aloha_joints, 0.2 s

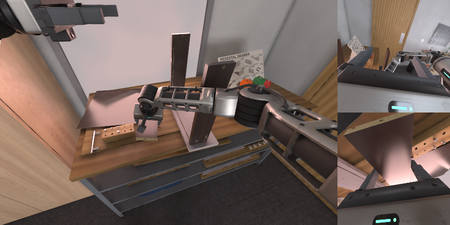R joints 77 6 -93 72 60 -68 -104, 551 43 115, 38 12 -92, 5 99 15, 87. L joints 72 47 -43 97 144 -57 -48, 449 83 520, 0 -100 0, -100 0 0, 110. Torso joints 480. Base. Camera 124 -8 541, 75 -8 -66, -10 -99 0
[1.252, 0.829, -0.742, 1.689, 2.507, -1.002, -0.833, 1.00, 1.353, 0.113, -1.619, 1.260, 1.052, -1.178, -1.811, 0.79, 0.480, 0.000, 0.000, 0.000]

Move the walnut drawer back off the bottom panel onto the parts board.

[1.252, 0.829, -0.742, 1.690, 2.507, -1.002, -0.833, 1.00, 1.336, 0.093, -1.681, 1.203, 0.997, -1.147, -1.908, 0.70, 0.480, 0.000, 0.000, 0.000]
